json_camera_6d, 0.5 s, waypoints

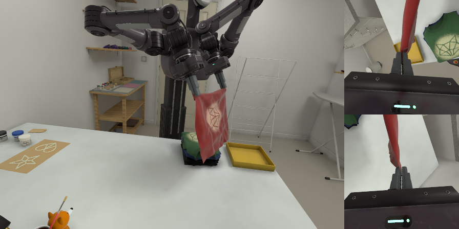R 87 -77 634, 33 94 2, 72 -24 -66, 2. L 238 -134 821, 33 94 1, -72 24 65, 2. Base. Camera 548, 7 -94 -34
{"right": {"position": [0.087, -0.077, 0.634], "rotation": [0.614, -0.230, 0.755, 0.716, -0.239, -0.655], "gripper": 0.002}, "left": {"position": [0.238, -0.134, 0.821], "rotation": [-0.611, 0.225, -0.759, -0.719, 0.243, 0.651], "gripper": 0.002}, "base": [0.000, 0.000, 0.000]}

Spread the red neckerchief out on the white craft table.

{"right": {"position": [0.086, -0.076, 0.633], "rotation": [0.614, -0.230, 0.755, 0.716, -0.239, -0.655], "gripper": 0.005}, "left": {"position": [0.238, -0.133, 0.820], "rotation": [-0.610, 0.226, -0.759, -0.720, 0.243, 0.650], "gripper": 0.004}, "base": [-0.109, -0.092, -0.220]}
